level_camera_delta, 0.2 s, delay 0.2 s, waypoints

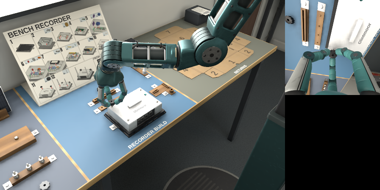R -109 603 673, 0 100 0, 44 0 -90, 18, tips 0 -16 152, 16 9 152, -15 9 152. Base. Camera 1486, 0 65 76, 100 -1 0

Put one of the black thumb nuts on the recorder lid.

R499505501502499499486t500508496i488493494m511494494 B500500500
